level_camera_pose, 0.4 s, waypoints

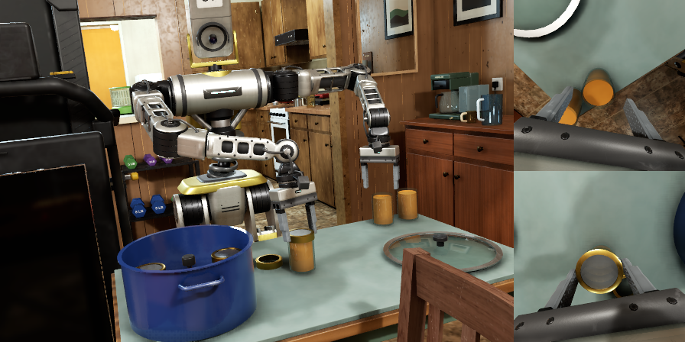R 73 382 1145, 9 99 -11, -86 2 -51, 71. L 357 351 1453, 0 100 0, -86 0 52, 84. Base. Camera 492, -2 18 98, 100 9 0
R518595536509599489414502449071 L589588613500600500414500552084 B500500500

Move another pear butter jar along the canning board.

R518595536509599488414501449055 L590588615500600500412500547084
